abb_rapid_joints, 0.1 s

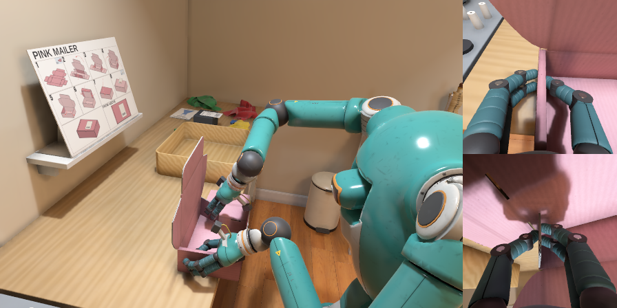R joints 88 44 -81 110 50 -87 18, 507 -100 38, 43 -15 -89, 34 94 0, 0, tips 0 -8 144, 12 7 146, -12 5 145. L joints 35 27 -40 121 -16 -83 147, 512 117 41, 83 4 -55, 4 -100 -1, 6, tips 0 13 145, 12 -10 146, -12 -10 146. Torso joints 443. Base. Camera 348 684 635, 13 -89 -44, -98 -18 7
T_ROB_R: MoveAbsJ [88.5,44.1,-81.2,109.5,49.6,-87.2,18.4], vmax, fine, tool0;
T_ROB_R: g_MoveTo 0.0;
T_ROB_R: Set_thumb [0.0,-7.7,144.1];
T_ROB_R: Set_index [11.5,6.8,146.4];
T_ROB_R: Set_middle [-11.5,5.3,145.5];
T_ROB_L: MoveAbsJ [34.9,27.4,-40.4,121.5,-16.0,-83.3,147.0], vmax, fine, tool0;
T_ROB_L: g_MoveTo 5.9;
T_ROB_L: Set_thumb [0.0,12.9,144.7];
T_ROB_L: Set_index [11.5,-10.1,145.7];
T_ROB_L: Set_middle [-11.5,-10.1,145.8];
Set_torso [443.2];
Set_base [0.0,0.0,0.0];

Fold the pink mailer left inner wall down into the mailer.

T_ROB_R: MoveAbsJ [88.6,51.9,-81.8,114.6,50.1,-79.0,4.3], vmax, fine, tool0;
T_ROB_R: Set_thumb [0.0,10.3,134.1];
T_ROB_R: Set_index [11.5,-9.2,138.4];
T_ROB_R: Set_middle [-11.5,-8.7,138.5];
T_ROB_L: MoveAbsJ [32.8,27.5,-42.7,119.3,-22.6,-79.0,150.5], vmax, fine, tool0;
T_ROB_L: g_MoveTo 0.1;
T_ROB_L: Set_thumb [0.0,9.9,143.7];
T_ROB_L: Set_index [11.5,-7.1,144.7];
T_ROB_L: Set_middle [-11.5,-7.1,144.8];
Set_torso [442.1];
Set_base [0.1,-0.1,0.0];
